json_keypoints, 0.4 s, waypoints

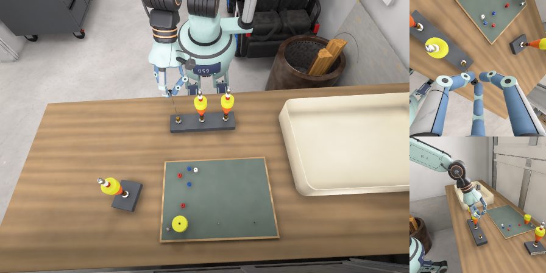R 434 -128 213, 32 -11 -94, 22 -96 19, 12, tips 0 -14 146, 10 6 145, -13 10 146. Base. Camera 842 -24 689, -46 -1 -89, 5 100 -4
{"arm": {"points": [395.6, -115.0, 326.1, 430.6, -112.9, 210.2, 437.8, -143.9, 216.4], "thumb": [0.0, -14.4, 146.1], "index": [10.5, 5.8, 145.3], "middle": [-13.2, 9.6, 146.0]}, "base": [0.0, 0.0, 0.000]}

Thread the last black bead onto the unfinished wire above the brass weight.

{"arm": {"points": [395.8, -114.4, 298.8, 431.0, -113.2, 183.0, 437.9, -142.9, 189.0], "thumb": [0.0, -13.6, 145.5], "index": [11.4, 6.4, 145.4], "middle": [-11.6, 8.0, 145.2]}, "base": [-0.5, 0.4, 0.000]}
